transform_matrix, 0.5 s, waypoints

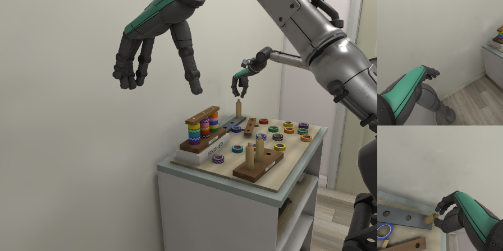R 684 -454 147, 7 -1 -100, 96 -28 7, 14, tips 15 32 124, 23 62 125, 6 61 125, -10 40 66, -22 39 59. L 406 436 422, 0 0 -100, -100 0 0, 96, tips 15 12 123, 21 -106 124, 4 -106 125, -13 -107 122, -28 -104 102. Base. Camera 105 811 532, 53 -77 -36, -83 -55 -5
right matrix: 0.285 0.956 0.068 0.684 0.959 -0.284 -0.014 -0.454 0.005 0.069 -0.998 0.147; gripper: 0.014; thumb: 0.015 0.032 0.124; index: 0.023 0.062 0.125; middle: 0.006 0.061 0.125; ring: -0.010 0.040 0.066; little: -0.022 0.039 0.059
left matrix: -0.001 -1.000 0.002 0.406 -1.000 0.001 -0.001 0.436 0.001 -0.002 -1.000 0.422; gripper: 0.096; thumb: 0.015 0.012 0.123; index: 0.021 -0.106 0.124; middle: 0.004 -0.106 0.125; ring: -0.013 -0.107 0.122; little: -0.028 -0.104 0.102
base: 0.000 0.000 0.000

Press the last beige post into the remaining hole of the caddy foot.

right matrix: 0.290 0.954 0.072 0.693 0.957 -0.289 -0.021 -0.466 0.001 0.074 -0.997 0.140; middle: 0.006 0.061 0.124
left matrix: -0.001 -1.000 0.001 0.406 -1.000 0.001 -0.002 0.437 0.002 -0.001 -1.000 0.422
